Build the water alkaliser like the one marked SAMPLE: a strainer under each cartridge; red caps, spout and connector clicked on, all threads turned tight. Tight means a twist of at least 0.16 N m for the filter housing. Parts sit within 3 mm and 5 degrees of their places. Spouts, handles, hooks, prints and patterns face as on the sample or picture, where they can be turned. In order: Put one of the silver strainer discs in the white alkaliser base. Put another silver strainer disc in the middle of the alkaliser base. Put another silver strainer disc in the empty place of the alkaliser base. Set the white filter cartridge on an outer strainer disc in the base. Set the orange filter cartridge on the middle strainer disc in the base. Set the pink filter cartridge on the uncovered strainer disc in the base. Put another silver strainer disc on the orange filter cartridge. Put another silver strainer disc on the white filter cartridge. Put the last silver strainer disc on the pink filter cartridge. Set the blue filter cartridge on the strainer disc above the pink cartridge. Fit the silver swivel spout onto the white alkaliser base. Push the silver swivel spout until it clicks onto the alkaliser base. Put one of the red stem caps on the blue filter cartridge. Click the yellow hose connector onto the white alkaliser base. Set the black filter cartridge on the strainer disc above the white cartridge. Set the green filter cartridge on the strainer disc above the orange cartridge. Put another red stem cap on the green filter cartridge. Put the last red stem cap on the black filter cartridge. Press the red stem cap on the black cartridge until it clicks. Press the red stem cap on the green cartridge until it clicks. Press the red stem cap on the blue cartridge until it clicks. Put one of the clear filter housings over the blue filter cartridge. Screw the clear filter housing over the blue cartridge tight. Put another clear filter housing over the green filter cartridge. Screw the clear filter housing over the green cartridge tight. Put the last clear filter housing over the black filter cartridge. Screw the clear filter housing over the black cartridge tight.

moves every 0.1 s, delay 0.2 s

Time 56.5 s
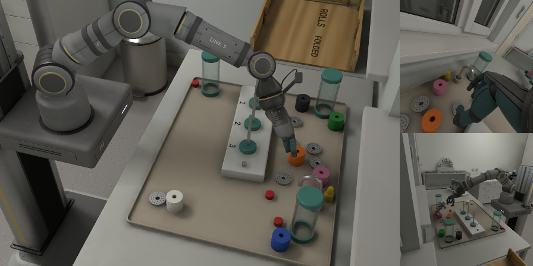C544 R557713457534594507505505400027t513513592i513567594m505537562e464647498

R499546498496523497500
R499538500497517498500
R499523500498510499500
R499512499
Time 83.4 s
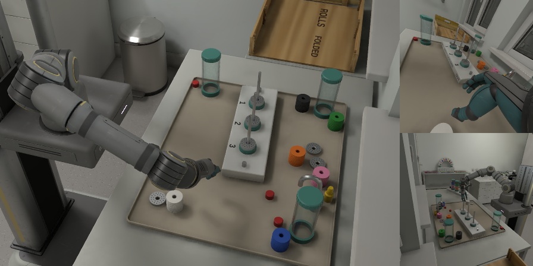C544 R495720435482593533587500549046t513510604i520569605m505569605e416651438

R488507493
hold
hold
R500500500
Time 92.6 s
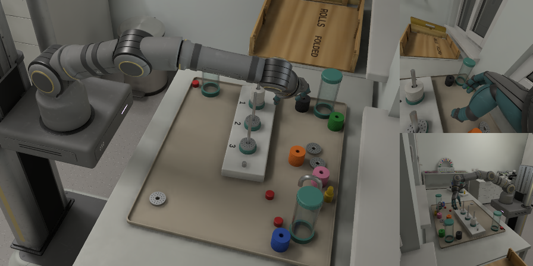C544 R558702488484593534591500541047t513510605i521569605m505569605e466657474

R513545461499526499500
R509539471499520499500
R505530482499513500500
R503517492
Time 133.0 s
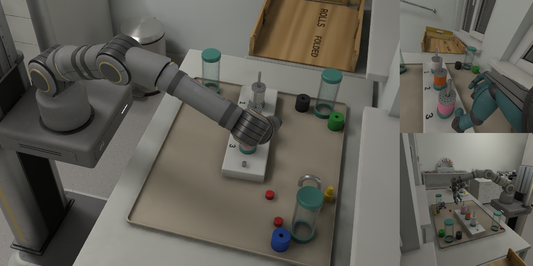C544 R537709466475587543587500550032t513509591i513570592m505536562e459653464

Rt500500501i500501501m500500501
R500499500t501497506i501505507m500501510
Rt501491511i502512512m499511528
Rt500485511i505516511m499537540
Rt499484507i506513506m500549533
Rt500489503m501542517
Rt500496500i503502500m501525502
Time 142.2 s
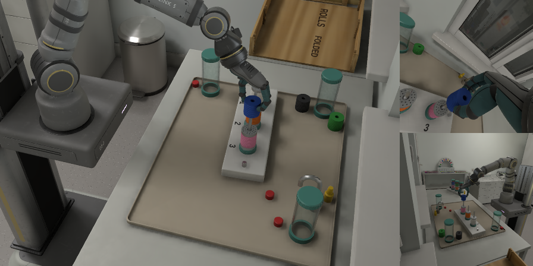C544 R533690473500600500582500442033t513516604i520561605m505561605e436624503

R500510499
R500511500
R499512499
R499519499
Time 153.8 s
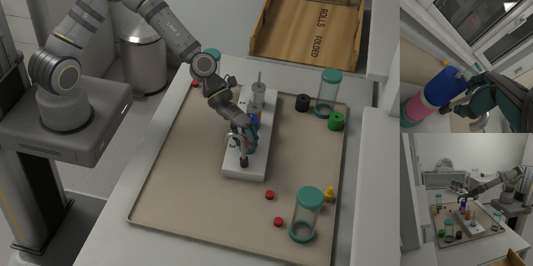C544 R529713460516595474561470426032t513517604i520562605m505562605e446640528

hold
R500491499
R500482499
R500468499
R500461499
R500461499
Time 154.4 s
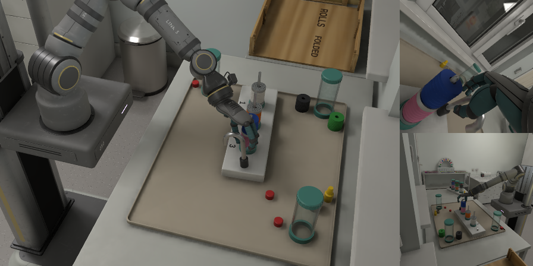C544 R529710459516595474561470426032t513517604i520562605m505562605e445639528

R500468499
R500480499
hold
hold
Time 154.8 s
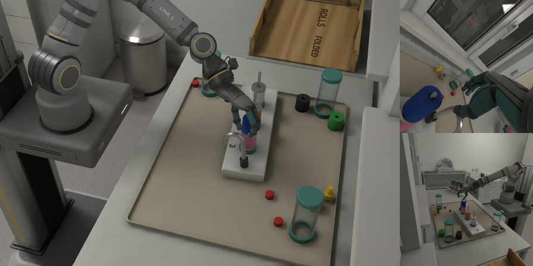C544 R529698460516595475561470426032t513517604i520562605m505562605e440633524

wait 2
R500497500
R500495500
hold
R500497499
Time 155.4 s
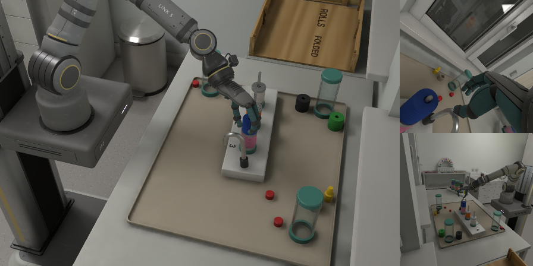C544 R529697459516595474561470426032t513517604i520562605m505562605e438632523

hold
hold
hold
hold
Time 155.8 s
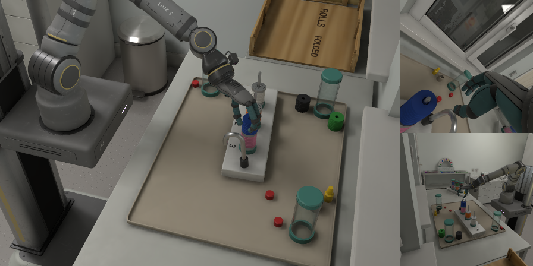C544 R529696459516595474561470426032t513517604i520562605m505562605e438632523

Rt500497501i500504501m500497498
Rt500489502i498513502m499485489
Rt500480500i496522500m499477474
Rt500477498i494523498m500479466
Rt500482497m501488471
Ri496507498
Rm500498493
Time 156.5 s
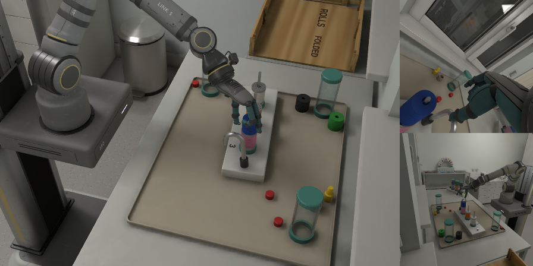C544 R529696459516595474561470426048t512500605i517582606m504540582e438631523

Ri499501500m500500496
R500498499t500506501i499498501m500501496
R500491499502504500500t500509501i500495501
R500480499503508499500i500495501
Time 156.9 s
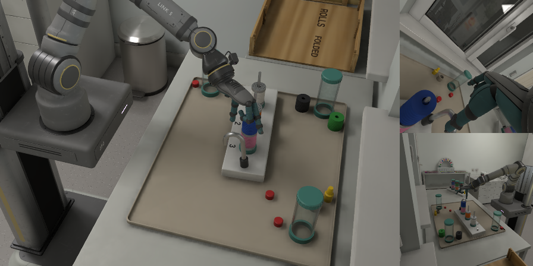C544 R529696459516595474561470426060t512490603i513589604m505535565e438631523

R499468499506515498500t500506500i500495501
R497460500507520497500t500505500i500494500
R493458500508524496500t500506500i500494500
R490462501508525496500t500506500
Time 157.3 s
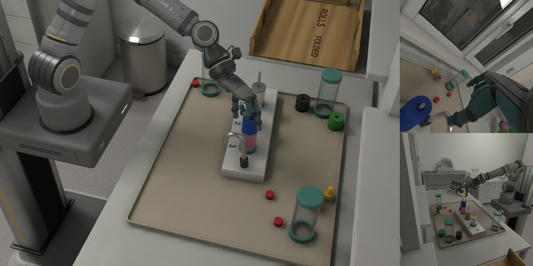C544 R529689459514596477553473419048t513499604i513583605m505537562e437630522

R486476501508524495500t500506500i500495500
R484493502507522495500t500505500i500494500
R484514502506523494500t500504500
R486530502507525493500t500503500i500495500
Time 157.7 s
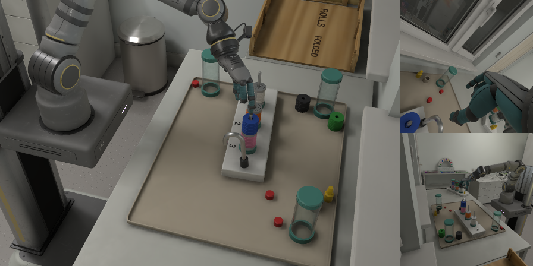C544 R526678460513597481530478407039t513505604i513577605m505537562e437630522

R490541501506527493500t500503500i500495500
R493544500506527492500t500503500i500495500
R496541499505523493500t500504500i500495500
R497534499504518494500t500504500i500495500
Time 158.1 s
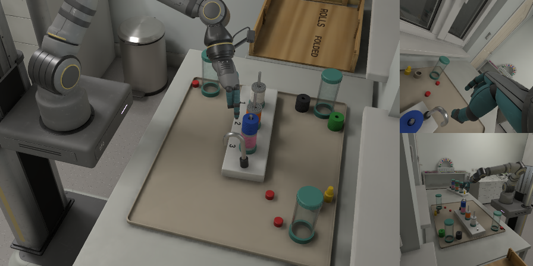C544 R521687461517597485498485401031t513510604i513569605m505537562e441636527

R499522499502511497500t500504500i500495500
Rt500504500i500495500
Rt500504500i500495500
Rt500504500i500495500
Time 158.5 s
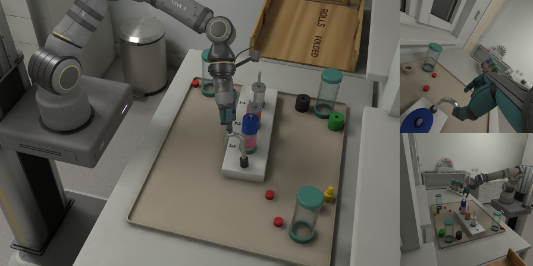C544 R520697461520597485479490403024t513514604i513564605m505537562e445640529

Rt500504500i500495500
R500500499t500504500i500495500
Rt500504500i500495500
Rt500504500i500495500
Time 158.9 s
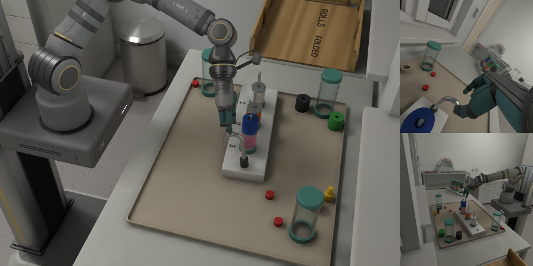C544 R520698461519597485477489403016t513518604i513558605m505537562e446641529

Rt500504500i500495500
Rt500504500i500495500
Rt500504500i501495500
Rt500504500i501495500
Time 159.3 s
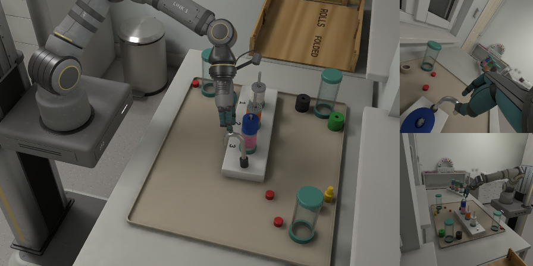C544 R520698461519597485477489403010t513522604i513553605m505537562e446641529

Rt500505500
Rt500505500i500498500
Rt500505500
R500502499t500502499i500497499
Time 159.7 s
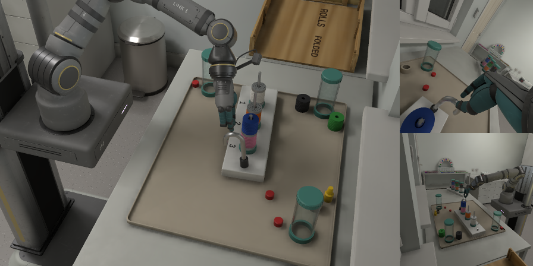C544 R520698461519597485477489403003t513527605i514548606m505537562e446641529

R499507499t500506498i501493498m500500499
R499511500t500501500i500501500m500500501
R499511500i500502501m500500501
R501508499m500500501
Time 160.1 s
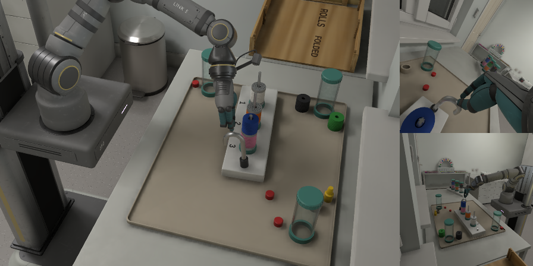C544 R520699461519597485477489403000t513532604i514543605m505537562e446641529

R504505497
R507502496
R509501496
R508501496i499501500
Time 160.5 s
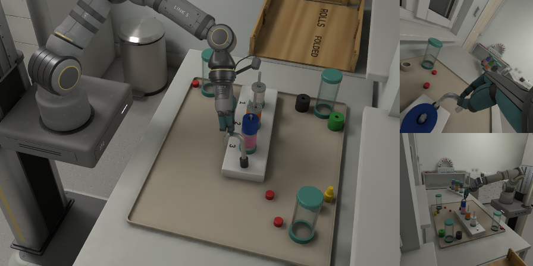C544 R520702461519597485477489403000t513531604i514546606m505537563e447642529

hold
Rt499501500
hold
Rt500504499i501495499m500500499
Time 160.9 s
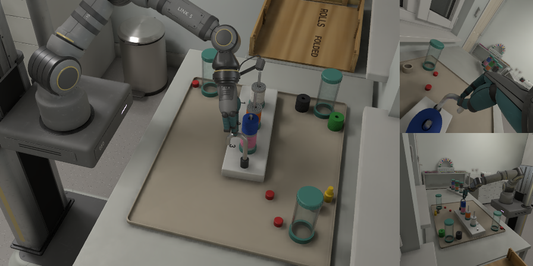C544 R523701460519597485477489403000t513531604i514546606m505537563e449643528

Rt501506498i501492497m500500497
hold
Rt501506498m500500497
Ri501495498m500500497
hold
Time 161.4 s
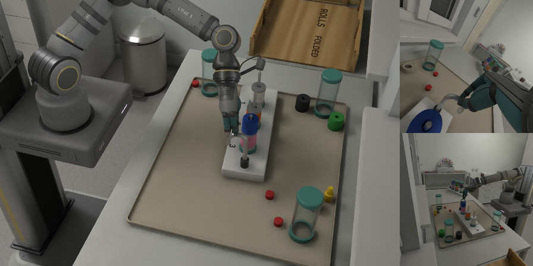C544 R523701460519597485477489403000t513532604i514544605m505537560e449643528

Rm500500498
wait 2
R501504499
R501506499
R502510500
R502513500
R502513500
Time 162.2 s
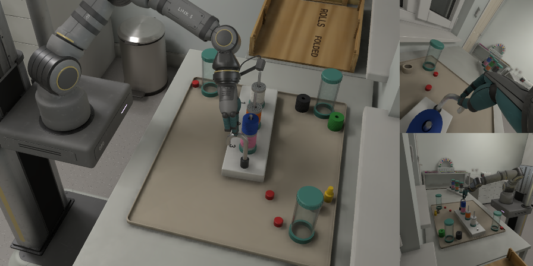C544 R523702460520597485477489403000t513533604i514545605m505537557e449643528

hold
hold
R502507499
R502502499t501504499i501495499
R502499499t500501500i500498500
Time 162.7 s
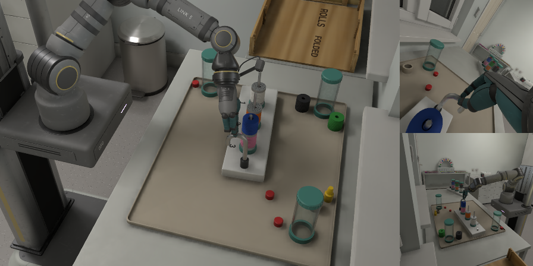C544 R522702460520597484477489403000t513533604i514546605m505537557e449643528

R501496499t500499500i500501500
R500493499t500498500i500502500
R500489499t500498500i500503500
R500485499t500497500i499504500
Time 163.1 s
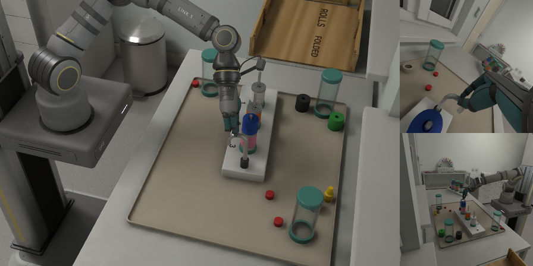C544 R523701460519597485477489403000t513532604i514546605m505537557e449643528

R500485499t500493500i499508500m500500502
R500489499t500493500
hold
Rm500500502
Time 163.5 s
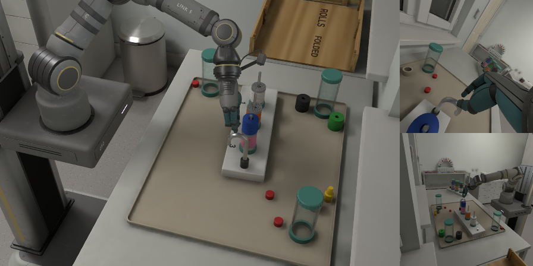C544 R523697460519597485477489403004t513528604i513552605m505537558e448641528

Rm500500502
hold
Rm500500502
Rt500498501i500502501
Rt500491502i500510502m499501511
Rt500480502i501521501m498511529
Rt500472499i504526499m499535540
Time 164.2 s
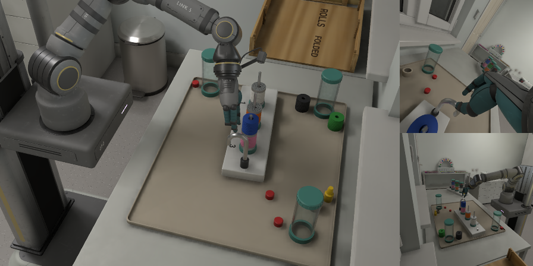C544 R523696460519597485477489403010t513523604i513556606m505537562e448641527

Rt500473497i507522498m500546533
Ri505515497m501543517
Ri504508498m502526503
Rm501512500
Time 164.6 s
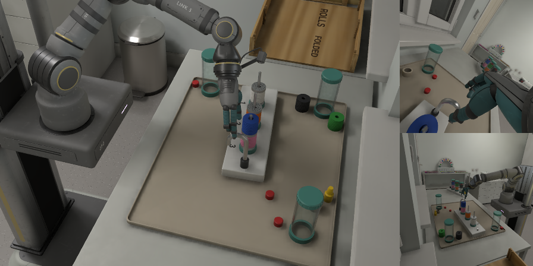C544 R523696460519597485477489403061t512499605i516581606m504563602e448641527

hold
hold
hold
R505497495t500510502i500495501m500495500
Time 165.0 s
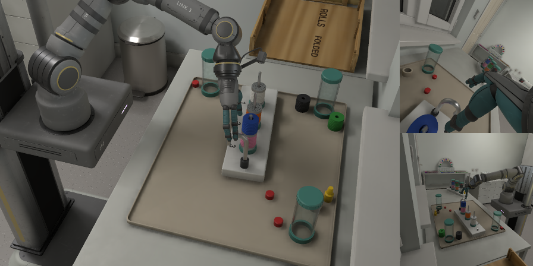C544 R523696460519597485477489403081t513489603i520588605m505589605e448641527

R511495488t500516502i500489501m500489500
R522501478t500516501i500488500m500488500
R530512470t500512500m500488500
R536525464501498501500t500509500i500493499m500488500
R537536462503496503500t500511500i500490500m500488500
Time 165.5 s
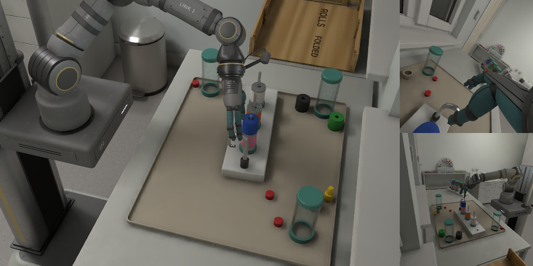C544 R526695457519597485477489403064t513502605i520578606m505580605e451642525

R535545464505493506500t500508500i500488500m500488500
R531551468508489509500t500505500i500489500m500495500
R525555475508487512500t500503500i500495500m500495500
R518555481508487512500t500503500i500496500m500496500
